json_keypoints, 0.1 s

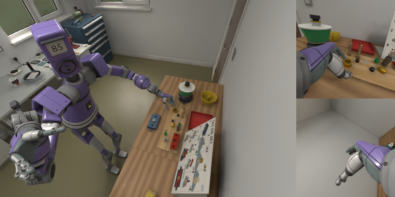R 410 -429 667, 97 20 16, 19 -98 8, 96, tips 15 -12 123, 21 106 124, 4 106 125, -13 107 122. L 566 319 41, 44 -51 -74, -83 -54 -13, 34, tips 15 -13 124, 15 -81 125, 6 -43 74, -10 -40 66. Base. Camera 728 -493 1009, -28 63 -72, 94 34 -7
{"right": {"points": [293.7, -452.7, 647.2, 398.5, -371.7, 662.5, 420.7, -485.3, 671.2], "thumb": [14.9, -12.0, 123.1], "index": [21.1, 105.6, 124.2], "middle": [3.9, 106.3, 125.3], "ring": [-12.5, 106.7, 121.6]}, "left": {"points": [513.3, 380.4, 129.7, 543.5, 305.0, 37.4, 588.5, 333.8, 44.3], "thumb": [15.3, -13.1, 124.1], "index": [14.7, -80.5, 125.5], "middle": [6.2, -43.3, 73.8], "ring": [-9.9, -40.2, 65.6]}, "base": [0.0, 0.0, 0.000]}

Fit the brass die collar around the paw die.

{"right": {"points": [293.8, -452.7, 647.1, 398.6, -371.7, 662.4, 420.8, -485.2, 671.2]}, "left": {"points": [517.2, 401.8, 120.1, 553.9, 318.4, 37.5, 596.2, 351.7, 40.3], "thumb": [15.3, -13.2, 124.1], "middle": [6.2, -43.5, 73.5], "ring": [-9.9, -40.2, 65.7]}, "base": [0.0, 0.2, 0.000]}
